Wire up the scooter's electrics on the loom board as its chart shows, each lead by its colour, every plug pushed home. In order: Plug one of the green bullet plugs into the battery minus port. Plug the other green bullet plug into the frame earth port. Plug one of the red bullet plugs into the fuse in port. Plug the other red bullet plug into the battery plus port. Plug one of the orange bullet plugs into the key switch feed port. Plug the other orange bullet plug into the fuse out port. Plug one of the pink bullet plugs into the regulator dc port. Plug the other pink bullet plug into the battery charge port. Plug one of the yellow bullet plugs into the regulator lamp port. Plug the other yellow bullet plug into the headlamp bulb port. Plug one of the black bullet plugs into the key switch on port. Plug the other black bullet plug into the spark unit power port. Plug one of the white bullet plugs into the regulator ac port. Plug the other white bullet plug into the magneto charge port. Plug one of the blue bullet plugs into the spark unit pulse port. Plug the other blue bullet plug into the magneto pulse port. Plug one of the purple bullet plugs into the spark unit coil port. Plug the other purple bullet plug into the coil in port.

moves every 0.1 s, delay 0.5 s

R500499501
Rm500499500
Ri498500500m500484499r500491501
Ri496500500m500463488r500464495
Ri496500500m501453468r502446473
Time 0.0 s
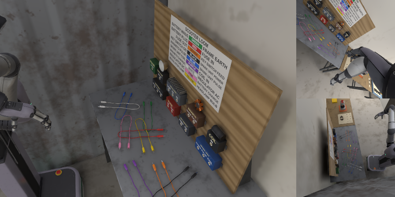C540 R413635372500600500597500524081t513490603i518589604m503590605r489590602e374615431

Ri497500500m502464463r502456456
Rm501484473r502480460
Rm501496488
Rm500498494
Rm500500496r500500497
R499497502m500500497
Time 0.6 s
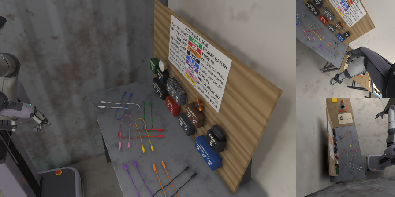C540 R413635372500600500597500524063t513490603i514589604m504541578r491537578e374615431

R499490502r500500499e500491500
R499483502e500483500
R500478501e500478500
R500481501e500480500
hold
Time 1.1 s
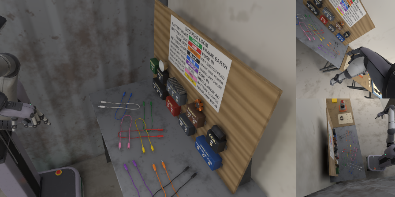C540 R413634372500600500597500524061t513489603i513589604m505537563r491534555e374615431

hold
hold
hold
hold
B501500503
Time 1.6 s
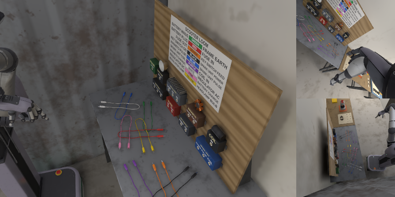C540 R413628372500600500597500524061t513489603i513589604m505537563r491534555e374609431

B503499511
B505499520
R501500502 B507498530
B509498538
B511498547
B513498554
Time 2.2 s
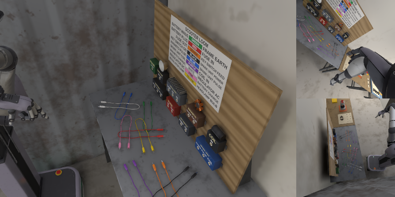C540 R415628374500600500597500526061t513489603i513589604m505537563r491534555e375609431

B515497562
B517497568
B518497573
B519497577
B519497581
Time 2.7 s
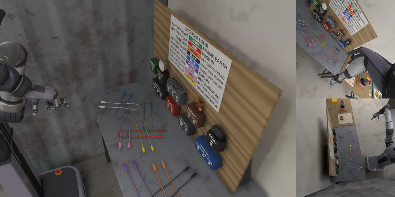C540 R432628388500600500592500539061t513489603i513589604m505537563r491534555e384609440

B520497583
B520497585
B521496585
B521496584
B520497582
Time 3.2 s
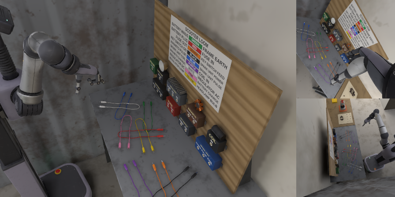C540 R457628422500600500578500562061t513489603i513589604m505537563r491534555e397609459

B519497580
B518497576
B517497571
B516497565
B514497559
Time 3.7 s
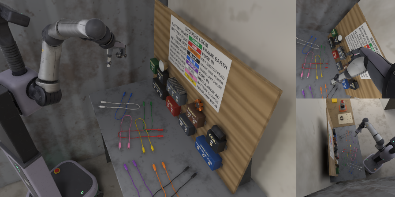C540 R475628471500600500553500585061t513489603i513589604m505537563r491534555e405609484

B512498551
B510498543
B509498535
B507498526
B504499517
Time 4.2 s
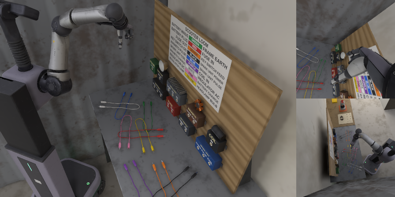C540 R477628506500600500533500594061t513489603i513589604m505537563r491534555e406609505

hold
hold
hold
hold
hold
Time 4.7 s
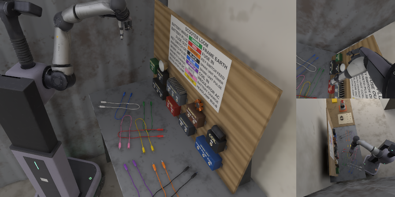C540 R475628524500600500522500598061t513489603i513589604m505537563r491534555e405609515

hold
hold
hold
R501514501t500507501i500493501
R504531503500502501500t500510499i500489497
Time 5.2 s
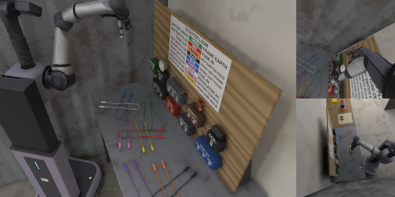C540 R474628524500600500522500598061t513489603i513589604m505537563r491534555e404609515

R509553506501506503500t500511495i500486491
R512568507502511505500t500512489i500488487
R514578507503516507500t500511488i500490490
R514583507504519508500t500512491i500490495
R514584506505521509500t501511496i501490499
R514584505506523509500t501510498i501495499
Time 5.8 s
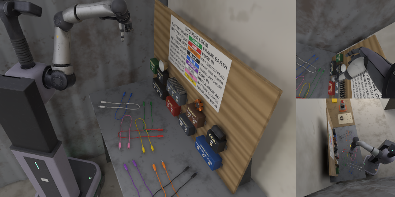C540 R476635525499600500523500597045t513499603i513576601m505537563r491534555e404610517

R514584504506524509500t501504500i501495500
R514584504507525509500t500501500i500496500
R514584504508526509500t500499500
R513584504509526508500t500501500i500498500
R513583504510527508500t500504500
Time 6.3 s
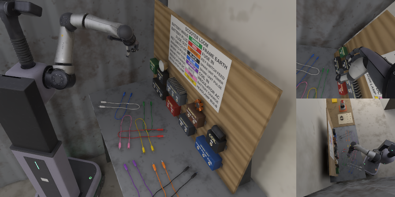C540 R481666528489599508545498589020t514517591i514561592m505537563r491534555e409615526

R512582504510527507500t500502499i500498499
R511581504511527506500t500504498i501495498m500500498r500500498
R511580504511527506500t500500499i500499500m501500500r501500500
R510578504512527505500t500503500i500498500m500500499r500500499
R510577504513528504500t500500501i499503501m500500501r500500501
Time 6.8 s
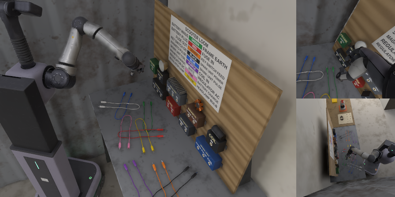C540 R488702531482595526575496566015t514520591i514557592m505537562r491534555e422622530

R509577505513528502500
R508575506513527502500
R506567506511524501500
R504555505509520500500
R502536503506513499500
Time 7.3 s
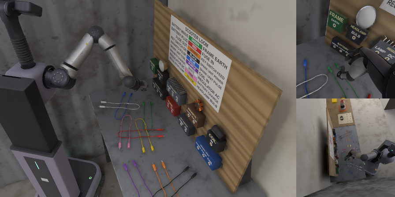C540 R492729533486589544592495539011t514522590i515555591m505537562r492534554e440635528

hold
R500507501
hold
hold
hold
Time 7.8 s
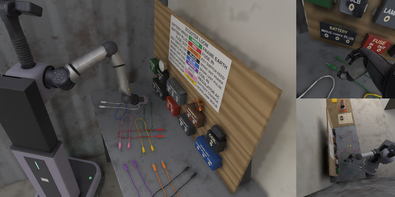C540 R495755536501581559599493508013t514522591i514557592m505537562r492534555e453653524

hold
hold
R498499500
hold
R498498500
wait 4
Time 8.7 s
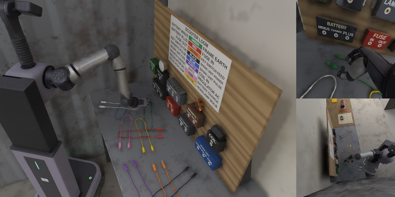C540 R495756536502581559599493507013t514522591i514557592m505537562r492534555e454654524

R500511514
R502522526500500501500
R502529529
R502528523
R500522513
R499515506
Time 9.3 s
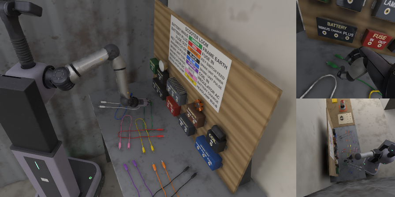C540 R495756537502581559599493507013t514522591i514557592m505537562r492534555e454655524

R499508502
hold
hold
R499501501
hold
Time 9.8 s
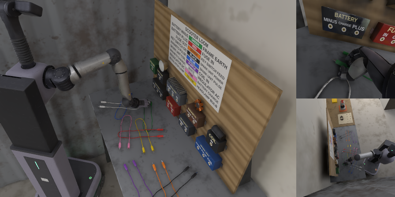C540 R496766545501581559600494507013t514522591i514557592m505537562r492534555e455663526

hold
Rt500505500i501495500
hold
Ri501495500
Ri501495500
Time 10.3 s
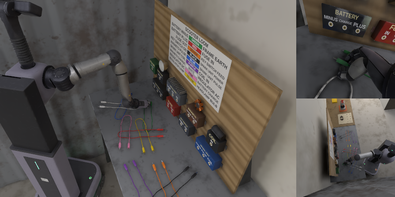C540 R496767545501581559600494507013t514522590i514557592m505537562r492534555e455664525

Ri500495500
Rt499499500i500495500
Rt499497500i500495500
Rt499499500i500499500
Rt500503499i501498498m500500499
Rt500506498i501496497m500500497r500500498
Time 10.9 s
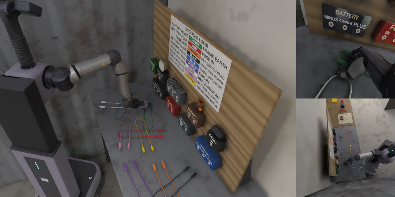C540 R496767545501581559600494507006t515525591i516551592m505537562r492534555e455664525

Rt500508497i501494496
Ri501494497m500500497r500500497
R499494500t500506498i501495498m500500497
R498484500500501499500t500507498r500500498
R495470502502507500500t500506498m500500497r500500498e490474506
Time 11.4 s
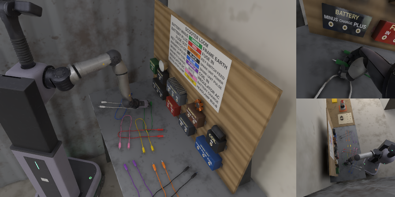C540 R496767545501581559600494507004t515525590i516547591m505537562r492534555e455664526

R490456505506516500500t500504499i500497499r500500498
R485452507512525500500t500503499m500500498r500501498
R483458508518530499500
R483468509521532497500i501496498r500501499
R485478511522533495500t501505498m500501500
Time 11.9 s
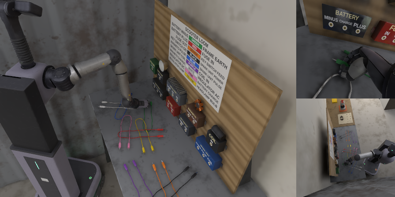C540 R496765545501581559600494506002t515527590i516546591m505537557r492534552e454660526

R487484513518533494500t500503499
R488489515512533496500i500497498m500500501
R490492516504533499500
R493494516497531504500r500500501
R496497516492529509500
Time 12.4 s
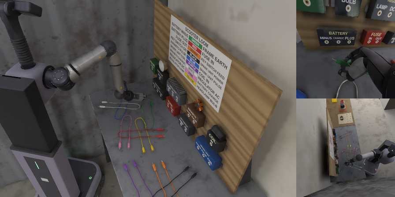C540 R491749548524568569596495472003t515527590i516546592m505537555r492535549e450650528

R499498516490527514500
R503499517489526517500
R506500519489526519500
R512503522490526519500
R520507525492527518500
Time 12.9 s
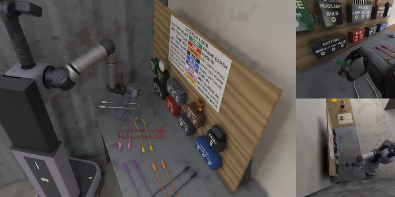C540 R489745555555562556573496432003t514526590i515547592m505537556r492535550e447649532

R527509524495524515500
R530510521498518510500t501504498i501496498r500500499
R526507515500512506500t501505498i501495498m500500499
R517504509t501506498m500501498r500501498
Rt501505498
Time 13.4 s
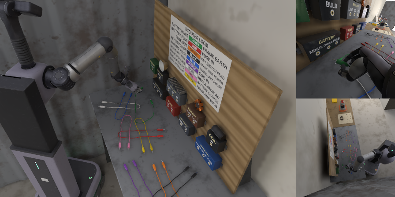C540 R492746560555578529549498413003t514526590i516547592m505537556r492535550e446651533

Rt500503499i500497499
Rm500500501r500500501
Rr500499501
Rm500499502
hold
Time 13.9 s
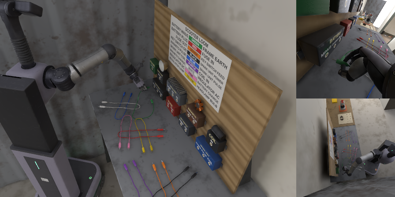C540 R501750567550585516530500405003t515527590i516546592m505537554r492536548e448661536

hold
hold
hold
R499498499
hold
hold
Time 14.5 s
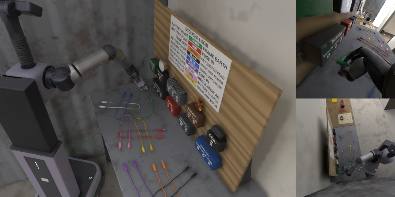C540 R502750567550585516530500405003t514527590i515547592m505537556r492535549e448661536

hold
R503499498500502500500
R506499497500504500500
R508499498500504500500
R508499500
R507499502500502499500
R505499502
R504499502
R504498502
R504498502
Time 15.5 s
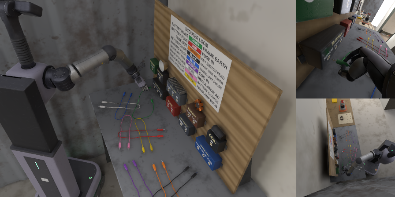C540 R504750566551585514527500404003t514527590i515547592m505537556r492535549e448663535

R503498502500499499500
R502498502
Rt502503499i501496497r500500501
Rt502504499i501495497
Rm500501499r500500499
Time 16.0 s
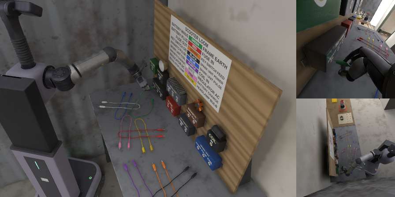C540 R507749567551585514525500403003t514527590i515547592m505537556r492535549e448665536

Rt501505498i501494497m500501498r500501498
Rt501506498
Ri501493496m500500498
Rr500500499
R500499500501500499500t502509496i502491495
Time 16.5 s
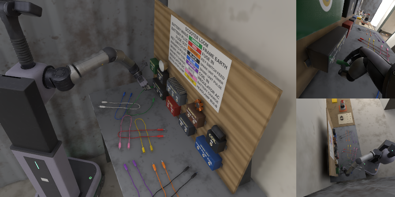C540 R507749568552584514526500403003t514527590i516546592m505537556r492535550e448665536

R500499500502500493500t503517492i503485490m500500501r500500501
R500499500504500487500t504524485i505479483r500500501
R500500500505500481500i505479482
R500500500506500479500t504524483i505478481m500500499r500500499
R502500501505500483500t505524483i506477481
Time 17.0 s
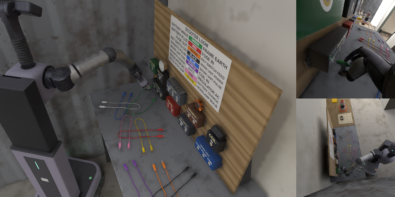C540 R507749568552584514526500403003t514527590i516546591m506537553r492536547e448665536

R504499502
R507499504
R509499505t505525483i506476480
R509499505
R509499506
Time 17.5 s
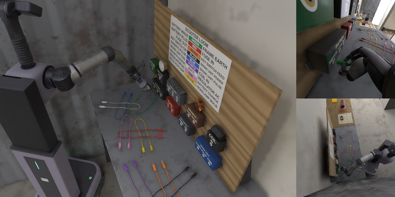C540 R507749568566573518526500403002t513528590i515547592m506537553r492536548e445665540

R511500507
R511501507
R510500507
hold
hold
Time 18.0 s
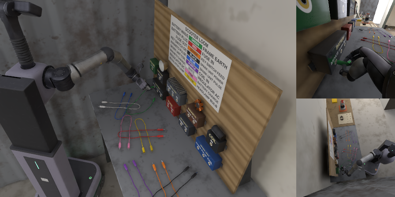C540 R509749569571568519526500403000t511529590i515547593m506537553r492536547e444668541

hold
hold
R503499502
R500499499
R498499498
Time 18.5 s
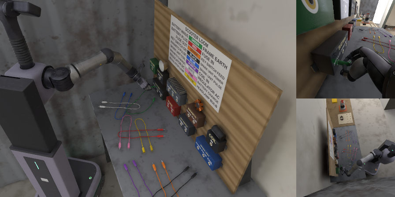C540 R510749569571568519526500403000t510530590i515547593m506537553r492536547e444670541

R497499497
hold
hold
Rt507521486i506478482m500501499r500501499
Rt506518490i504481487
Rt505513493i503485490
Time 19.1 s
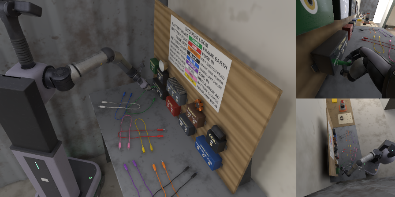C540 R510749569571568519526500403000t510529590i515547593m506537553r492536547e445668541

Ri503486491
hold
Rt504510495i502492494m500499502r500499502
Rt503501498i500502497m500498506r500497505
Rt502495499i498510498m500498509r500497508
Rt501494500i496511499r500498507
Rt501494500i497509500m500500505r500500507
Rt501497500i499504500
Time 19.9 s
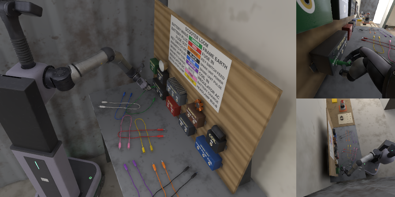C540 R510749569571568519526500403002t512528591i517546593m506538552r492537546e445667540

Rt500499500i499500500m500501503r500501504
R499498499i500499500
R494494497m499501502r500500501
R489488495500499500500
R481480489499494501500r500500499
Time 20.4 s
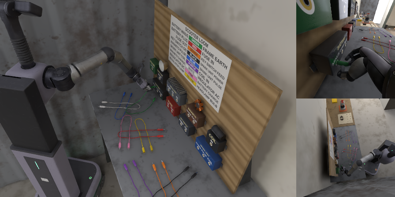C540 R510749569571568519526500403013t514521590i514558591m506536561r492534556e444667540

R476474483498488502500r500500498
R478474476497480503500m500500499
R483478471496475503500
R491487468495471504500r500500499
R498496468494469504500
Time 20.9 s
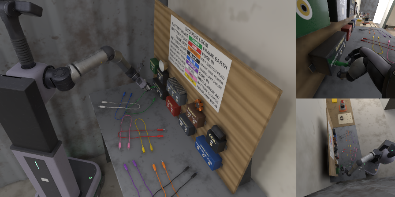C540 R507747568570568520527500404013t514522590i514557591m505537563r492534558e445663539

R503503471494469504500
R507508474494470504500
R510513477494471503500
R512517479494472503500
R514522481494472502500
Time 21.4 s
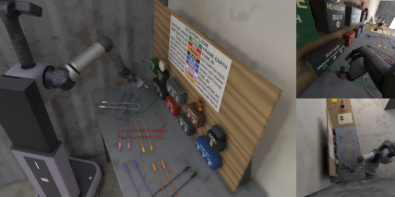C540 R502739558558572537556497417013t514522590i514557591m505537562r492534556e446645530

R514527484494472501500
R513531489495475501500
R511532494496480500500
R507523498497487500500
hold
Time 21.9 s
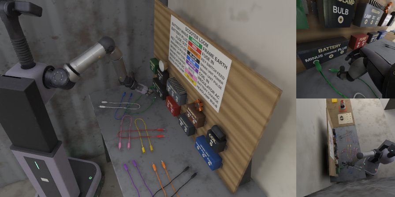C540 R506745550538578550584495445013t514522590i514557591m505537562r492534556e451644521

R501504500
hold
hold
hold
hold
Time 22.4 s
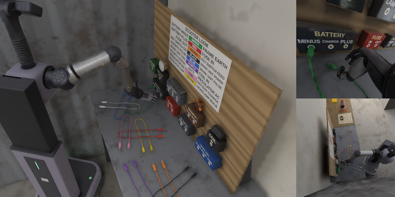C540 R509755547524581554594493468013t514522590i514557591m505537562r492534556e458653515

R504511511500501500500
R509521522
R510528525501502500500
R508528520
R504522511
R501515505500500500500
hold
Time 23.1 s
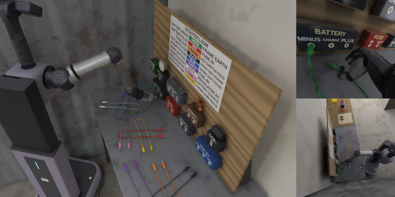C540 R511758550524581554595493468013t514522590i514557591m505537562r492534556e458656516

R499504500
R499501500
hold
hold
hold
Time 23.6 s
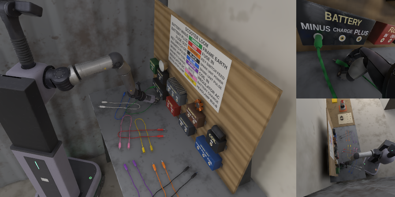C540 R513766555525581554594493467013t514522590i514557591m505537562r492534556e458666520

Rt500504500i501495500
hold
hold
Rt499503500i500495500
hold
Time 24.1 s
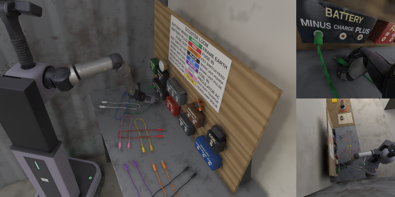C540 R513767555525581554594493467013t515522590i514557591m505537562r492534556e458666520

Ri500495500
Rt500502500i501495500
Rt500500501i500500499
Rt500501500i501497499
Rt500504498i501494497m500500498r500500498
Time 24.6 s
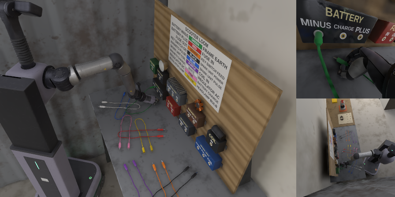C540 R513767555525581554594493467004t515527590i515550592m505537562r492534556e458666520

Rt500506497i501492496
Rt500504499i501495498m500500497r500500497
R496496499t499503499i500497499m500500497
R492489497r500500498
R482475497500502500500t500503499m500500497r500500498
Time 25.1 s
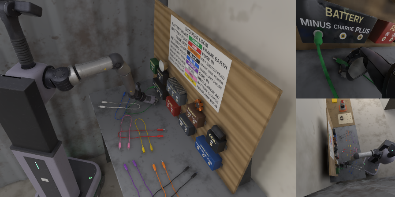C540 R513767555525581554594493467003t515527590i516548592m505537562r492534555e458666520

R470457496500507500500
R461444497500512501500
R457438499499517501500i501496498r500501499
R459439502499520502500t500504498m500500499r500501498
R463443506499522502500t500505498i501495497m500501498
